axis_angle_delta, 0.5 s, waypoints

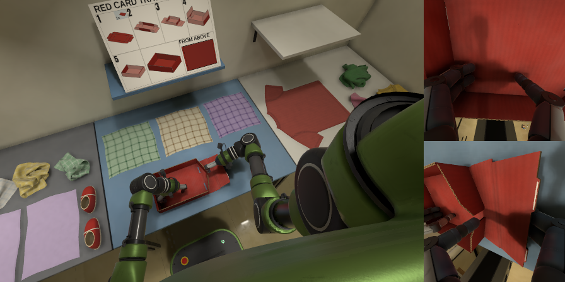R 421 -182 24, 2 50 -87, -4 -86 -50, 46, tips 0 -32 130, 12 31 131, -12 31 131. L 394 30 18, 1 0 -100, -4 -100 0, 68, tips 0 44 144, 12 -41 145, -12 -42 145. Base. Camera 91 -27 939, 46 -21 -86, -41 -91 0

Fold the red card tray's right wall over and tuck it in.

right position: 0.2 0.0 1.4; rotation: -0.62 0.25 0.74 0.3; gripper: 4.5; thumb: 0.0 0.0 -0.1; index: 0.0 -0.1 0.0; middle: 0.0 -0.1 0.0
left position: -0.1 0.0 -0.8; rotation: 0.91 0.35 0.21 0.4; gripper: 7.1; thumb: 0.0 0.3 0.1; index: 0.0 0.0 0.1; middle: 0.0 0.2 0.1
base: 0.0 0.0 0.0
